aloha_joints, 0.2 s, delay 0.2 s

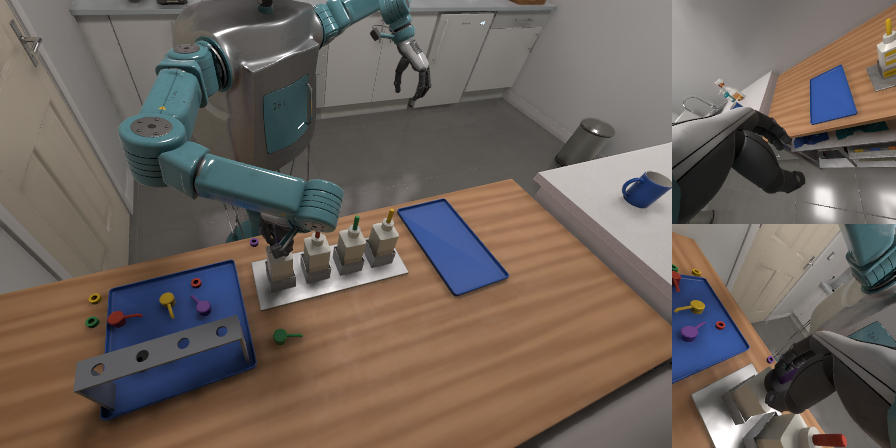R joints 101 54 -99 80 118 -113 -137, 419 -367 155, -1 0 -100, -97 25 1, 32, tips 15 22 125, 24 70 126, 7 70 126. L joints 143 66 -114 140 80 -76 74, 401 238 278, 0 0 -100, -100 1 0, 46, tips 15 -16 124, 23 -77 125, 6 -77 126. Torso joints 311. Base. Camera 719 -676 710, -32 59 -75, 82 57 10
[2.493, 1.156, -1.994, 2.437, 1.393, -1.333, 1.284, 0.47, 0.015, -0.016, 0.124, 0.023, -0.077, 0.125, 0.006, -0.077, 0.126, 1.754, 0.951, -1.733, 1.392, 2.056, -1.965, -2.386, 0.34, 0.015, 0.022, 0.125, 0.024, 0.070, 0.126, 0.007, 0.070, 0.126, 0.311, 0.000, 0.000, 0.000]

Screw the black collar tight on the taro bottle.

[2.493, 1.156, -1.993, 2.437, 1.394, -1.333, 1.284, 0.47, 0.015, -0.016, 0.124, 0.023, -0.077, 0.125, 0.006, -0.077, 0.126, 1.751, 0.957, -1.731, 1.388, 2.061, -1.958, -2.367, 0.17, 0.016, 0.034, 0.122, 0.023, 0.063, 0.124, 0.007, 0.065, 0.123, 0.311, 0.000, 0.000, 0.000]
